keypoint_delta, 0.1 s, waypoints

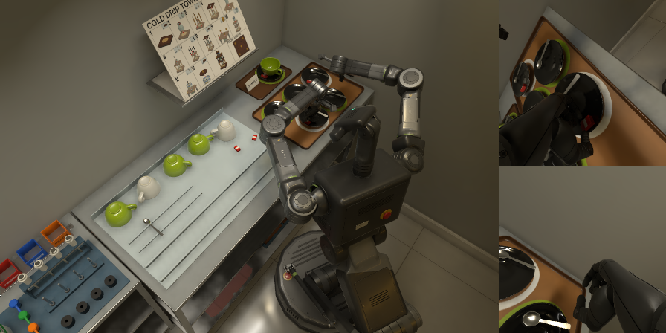R 470 1165 1366, 14 98 16, 64 -22 74, 7, tips 17 31 107, 18 63 108, 6 43 74, -10 41 66, -21 39 60. L 270 1254 1159, -45 87 -20, -57 -44 -69, 13, tips 17 -27 107, 17 -67 108, 6 -43 74, -10 -40 66, -21 -39 60. Base. Camera 1284, 0 81 58, 100 0 0

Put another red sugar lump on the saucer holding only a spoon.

R501500500498500500498500500t501500500i500500500m501500499r500500499l499500500 L502479502497498496502503502t500500499i500500501m499500500r500500500l500500500 B500500500
